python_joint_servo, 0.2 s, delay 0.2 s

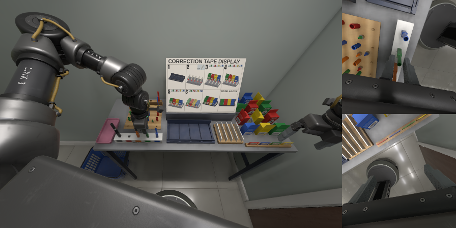R joints -39 135 32 120 -59 21 153, 446 -385 210, 0 0 -100, 0 -100 0, 110. L joints 110 33 -119 134 -66 0 111, 396 231 108, 0 0 -100, -97 -25 0, 21. Torso joints 755. Camera 126 21 597, 63 18 -76, 27 -96 0
right.servo_j([-0.678, 2.354, 0.562, 2.091, -1.032, 0.367, 2.666])
right.gripper.move(0.110)
left.servo_j([1.915, 0.584, -2.071, 2.334, -1.154, 0.001, 1.936])
left.gripper.move(0.021)
torso.move(0.755)

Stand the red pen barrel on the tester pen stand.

right.servo_j([-0.684, 2.358, 0.563, 2.084, -1.030, 0.369, 2.664])
left.servo_j([2.044, 0.601, -2.041, 2.221, -1.186, 0.195, 1.824])
